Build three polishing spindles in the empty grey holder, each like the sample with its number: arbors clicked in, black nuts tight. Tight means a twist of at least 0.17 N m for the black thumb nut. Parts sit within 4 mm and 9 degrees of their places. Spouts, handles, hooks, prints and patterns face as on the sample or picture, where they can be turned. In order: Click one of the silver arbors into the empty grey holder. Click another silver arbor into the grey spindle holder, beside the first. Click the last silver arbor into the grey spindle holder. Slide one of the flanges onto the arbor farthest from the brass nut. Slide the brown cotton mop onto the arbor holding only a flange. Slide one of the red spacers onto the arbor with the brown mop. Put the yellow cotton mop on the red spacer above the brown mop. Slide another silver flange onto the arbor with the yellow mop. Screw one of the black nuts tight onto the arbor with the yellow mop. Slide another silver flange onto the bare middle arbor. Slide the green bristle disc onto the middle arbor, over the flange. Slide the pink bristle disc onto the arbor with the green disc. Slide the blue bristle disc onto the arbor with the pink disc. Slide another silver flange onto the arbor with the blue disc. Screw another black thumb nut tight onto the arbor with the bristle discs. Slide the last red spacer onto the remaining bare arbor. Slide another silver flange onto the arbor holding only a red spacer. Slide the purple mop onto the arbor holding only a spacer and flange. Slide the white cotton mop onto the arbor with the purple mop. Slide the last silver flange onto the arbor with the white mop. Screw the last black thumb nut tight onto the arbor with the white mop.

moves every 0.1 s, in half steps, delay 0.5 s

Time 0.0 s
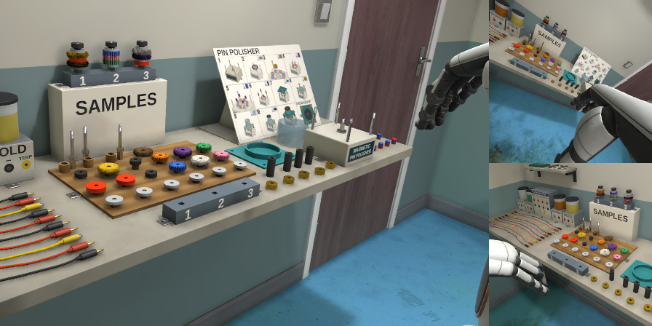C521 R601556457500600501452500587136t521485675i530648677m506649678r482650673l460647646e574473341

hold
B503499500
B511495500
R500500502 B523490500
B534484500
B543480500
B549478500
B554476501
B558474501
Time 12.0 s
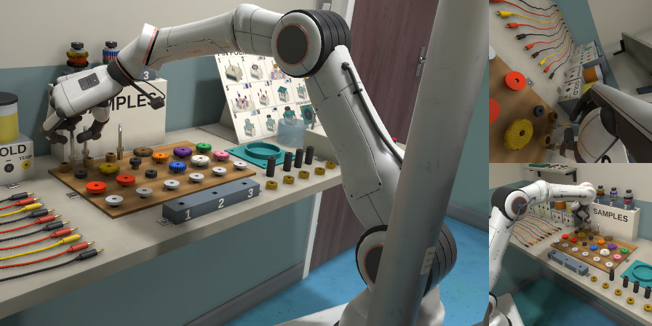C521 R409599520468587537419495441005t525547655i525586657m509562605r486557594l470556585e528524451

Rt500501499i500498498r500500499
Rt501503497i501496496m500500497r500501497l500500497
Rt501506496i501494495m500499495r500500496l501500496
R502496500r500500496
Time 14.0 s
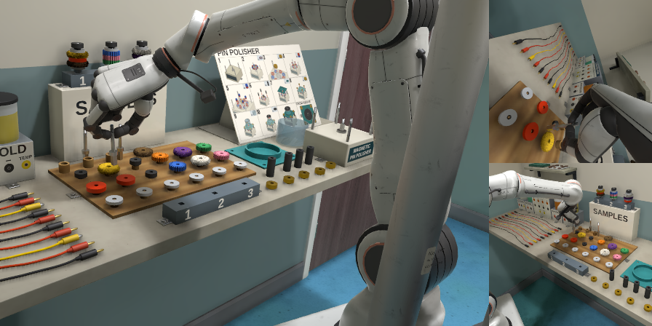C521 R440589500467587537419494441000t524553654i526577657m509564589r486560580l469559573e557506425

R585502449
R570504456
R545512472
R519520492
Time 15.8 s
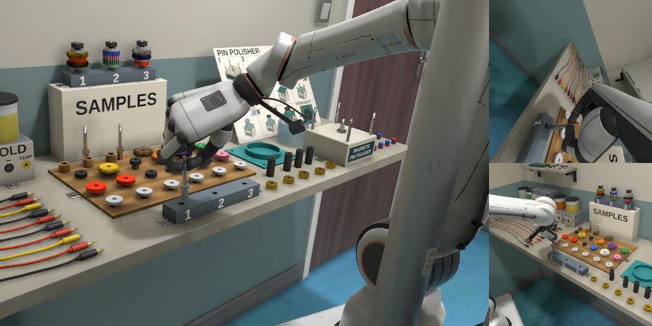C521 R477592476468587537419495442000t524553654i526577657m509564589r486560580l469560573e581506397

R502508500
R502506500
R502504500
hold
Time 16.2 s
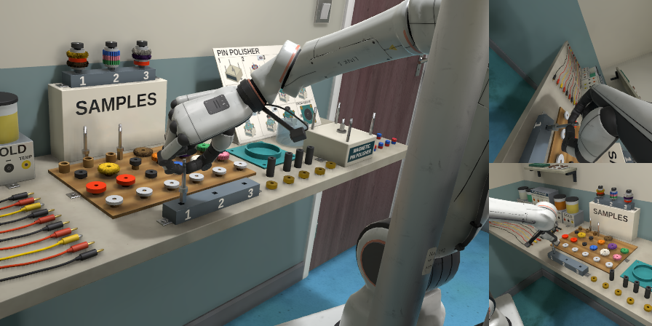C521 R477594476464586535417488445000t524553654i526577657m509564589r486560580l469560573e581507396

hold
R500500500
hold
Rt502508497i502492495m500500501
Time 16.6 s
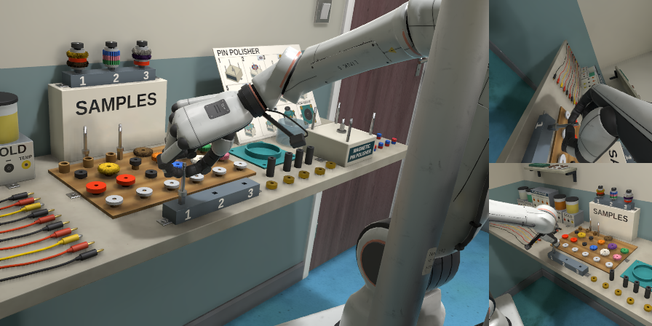C521 R477596476464586535417487446000t524553654i526577657m509564589r486560580l469560573e581506396

R502504500t503514494i503486491m500499502r500500501l501499501
R502510498t503520490i504481487
R502512500t503520490r499501500l501500500
R500510500t503520490i504480488m500501499
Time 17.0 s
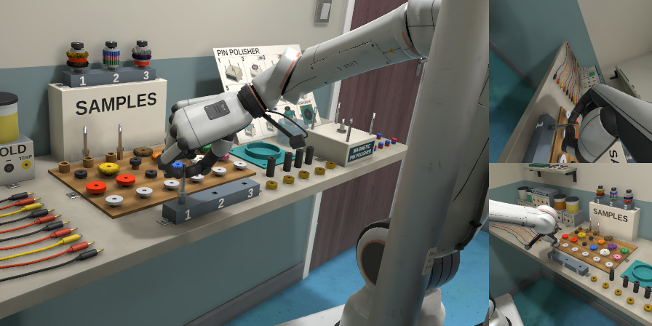C521 R477596476464586535417487446000t524553654i526577657m509564589r486560580l469560573e581506397

R500510500
R500508500r500501499l500500499
R502508500
R502510500
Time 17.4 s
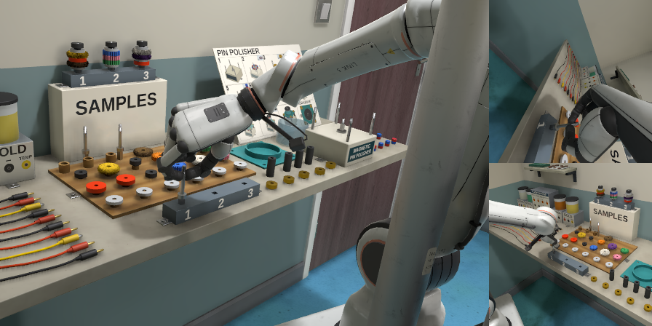C521 R477598476464586535417487446000t524554654i527576656m509563590r486560581l469559573e580506397

R502514498
R502520498
R500526500
R500530500
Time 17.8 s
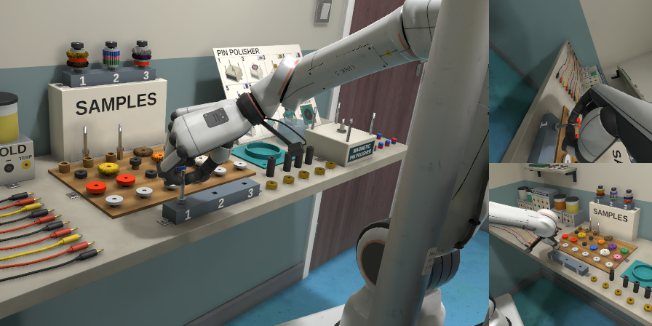C521 R477600476464586535417488446000t524554654i527576656m509564589r486561580l469559572e580506398

R500530500
R502526498
R502516498
R502506498
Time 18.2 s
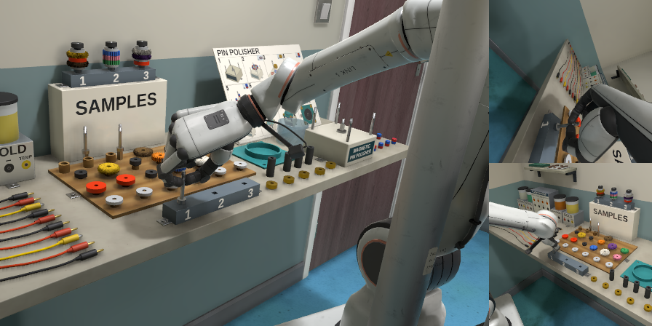C521 R477600476464586536417487446000t523554653i527576655m509564589r486561580l469559572e579506398

R502500500
R502496500
R502496498
Rt504521489
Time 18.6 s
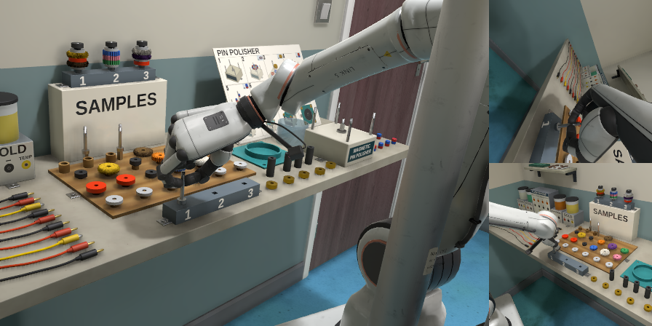C521 R477601476464586535417488446000t522554653i527576655m509564589r486561580l469559572e579506398

hold
hold
R502496500t502511495i502490494
Rt500499500i500499500
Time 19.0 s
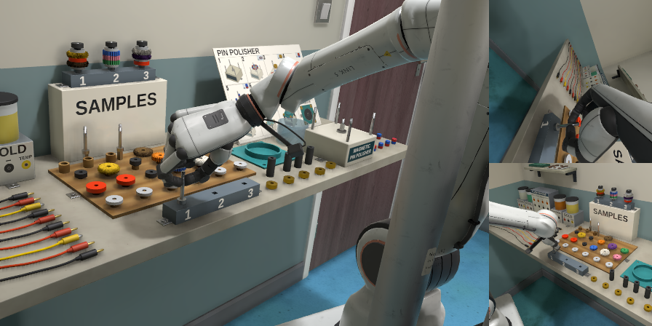C521 R477600476464586535417488446000t523554654i527576656m509564589r486561580l469559572e580506398

R502494500i500501500
R502492500t500498500i500501500
R500484502t500498499i500501499
R498478504498504500500t500498499i500502499
R489482513496518498500t501493500i499509499m500498506r500497504l501498504
R482488525494530495500t501495501m500499508r500498504
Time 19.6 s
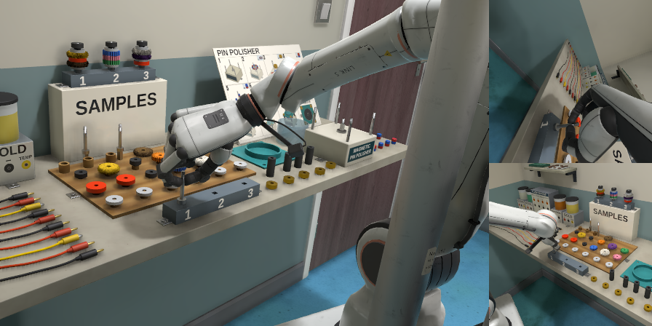C521 R477600476464586535417488446000t523552654i526578657m509564589r486561580l469559572e580506398

R477492528494536495500t501497501m499500508r500497509l501497508
R475494530494536497500m499500508l500499505
R475494528494536497500m500499507r500500505l501499503
R477494530496536498500r500500503l501500502
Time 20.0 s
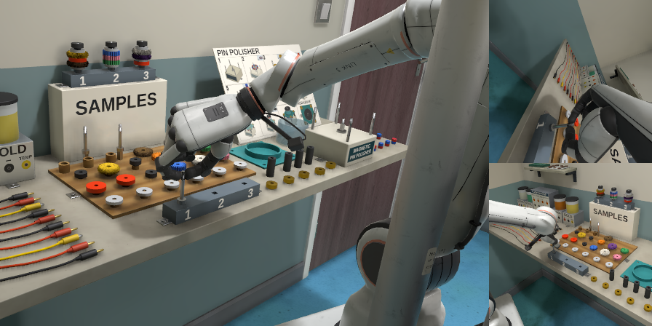C521 R476596477467587536414487451003t524549654i526582656m509564591r486561580l469559573e581506397

R477494530496536500500m500500503r500500503l501500502
R477494530496536500500r500500503l500500502
R479494528496534500500r500500502l500500503
R478494526496532502500m500500501r500499502
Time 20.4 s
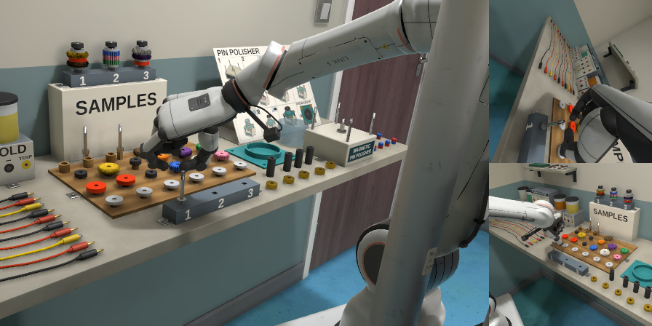C521 R471595484480590538404488476008t524546655i525588656m509562602r486558589l469556580e581506400

R480496524496530502500
R480496524496530502500l501500501
R480496526496532500500
R479496528496532500500
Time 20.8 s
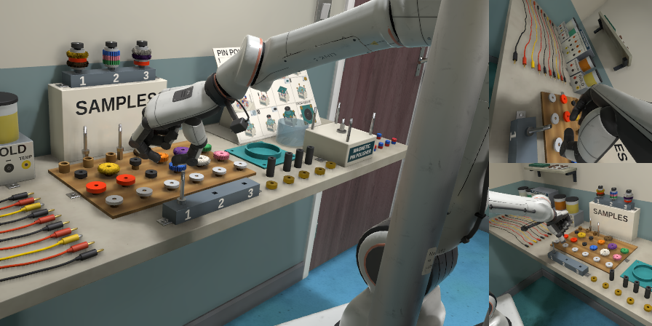C521 R467594491491592538401489503008t524546655i525588656m509562605r486558593l469556583e578505404

R479494530496532502500
R479494530496534504500
R479494532498536504500
R479496532498536502500
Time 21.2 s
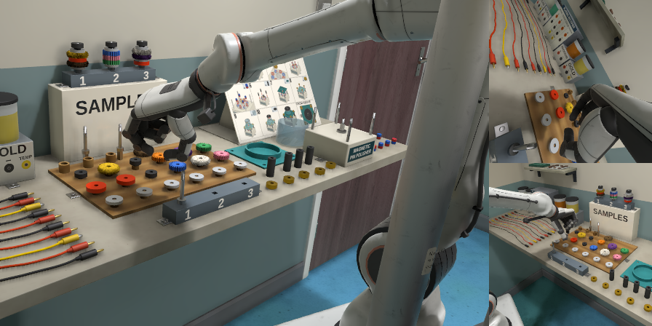C521 R463594496499594534404490526008t524546655i525588656m509562605r486557594l470556585e574504409

R479494532496536502500
R479494532496536504500
R479494532496536504500
R479496532496536504500
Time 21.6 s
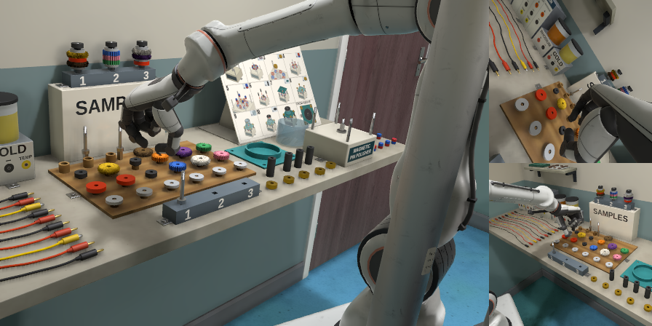C521 R458593502506596529414490550008t524546655i525588656m509562605r486557594l470556585e567504414

R481496532498536504500
R481496532498538504500
R479494532497538506500
R479494532497536506500
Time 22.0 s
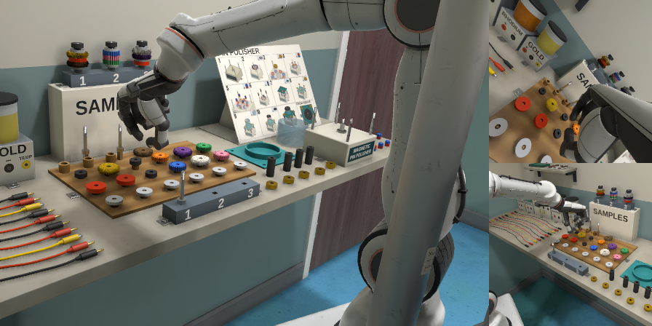C521 R454591509510597522432491572008t524546655i525588656m509562605r486557594l470556585e557505420

R481494532497534506500
R483496533497536506500
R483496531499536506500
R481494530499536506500
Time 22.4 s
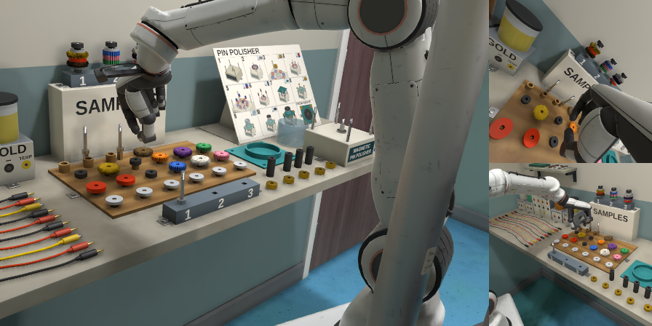C521 R449591516512598515455491589008t524546655i525588656m509562605r486557594l470556585e547508426

R481494530499536506500
R483494531499534506500
R483494531499534506500
R483494531501536506500
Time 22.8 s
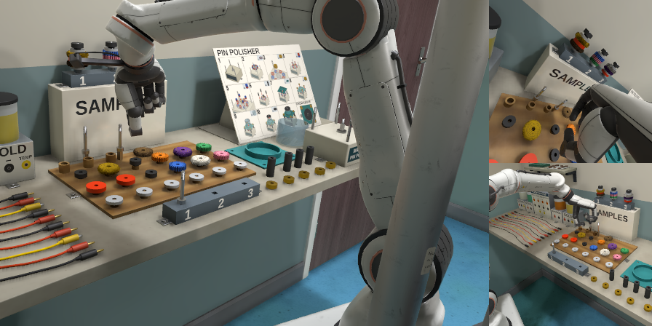C521 R445590523510599510481492598008t524546655i525588656m509562605r486557594l470556585e537513432

R481494532501536506500
R481494530501536506500
R483496529501534506500
R490506519502524504500
